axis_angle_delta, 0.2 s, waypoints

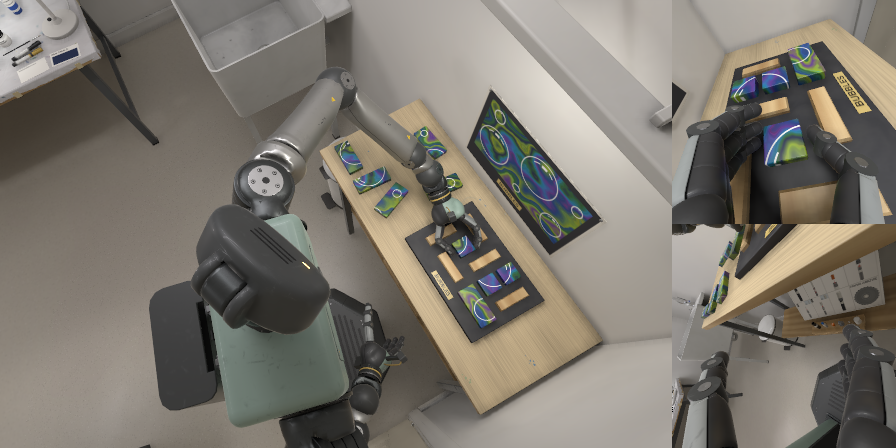R 240 -17 -2, 44 72 -53, 33 -68 -65, 126, tips 0 -75 145, 23 74 147, 0 74 147, -23 74 147. L 530 130 48, 19 -85 -50, -95 -4 -30, 51, tips 0 35 145, 23 -34 147, 0 -33 147, -23 -35 147. Base. Camera 184 -127 1221, 1 34 -94, 96 -27 -9

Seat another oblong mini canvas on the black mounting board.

right position: 0.0 0.0 0.0; rotation: 0.99 -0.10 0.04 0.1
left position: -0.8 1.3 1.9; rotation: -0.02 0.18 0.98 3.3; gripper: 5.9; thumb: 0.0 0.5 0.0; index: 0.0 -0.5 0.0; middle: 0.0 -0.6 0.0; ring: 0.0 -0.4 0.0
base: 0.0 0.0 0.0
